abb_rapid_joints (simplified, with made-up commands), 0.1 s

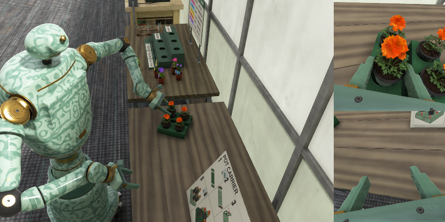R joints 48 54 -70 118 49 -43 -143, 476 -129 905, 53 54 -65, 71 -70 0, 74. L joints 44 80 -84 116 -12 -46 -60, 461 409 877, 85 3 -53, 3 -100 -2, 53. Torso joints 353. Base. Camera 872 -806 1919, -26 73 -63, 94 34 1
T_ROB_R: MoveAbsJ [48.0,54.0,-70.4,117.6,48.8,-43.2,-143.4], v10, fine, tool0;
T_ROB_R: g_MoveTo 73.6;
T_ROB_L: MoveAbsJ [43.8,80.2,-84.3,115.5,-11.6,-45.7,-60.1], v10, fine, tool0;
T_ROB_L: g_MoveTo 53.4;
Set_torso [353.3];
Set_base [0.0,0.0,0.0];

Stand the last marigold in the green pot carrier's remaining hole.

T_ROB_L: MoveAbsJ [42.4,78.4,-84.5,113.3,-14.0,-45.9,-58.2], v100, fine, tool0;
T_ROB_L: g_MoveTo 50.9;
Set_base [0.1,0.0,0.0];
